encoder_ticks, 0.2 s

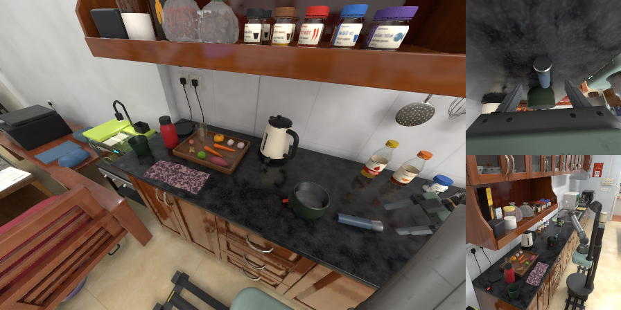R joints 23 36 -19 86 36 95 30, 483 -191 89, -10 66 -75, -99 -16 0, 80. Torso joints 417. Base. Head 26 40. Camera 9 187 589, 69 33 -64, 43 -90 0
2309,2458,1830,3029,2457,3132,2394,80,417,0,0,2048,2341,2504

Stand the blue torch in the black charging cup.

2299,2462,1836,3070,2462,3090,2381,80,417,0,0,2048,2340,2504
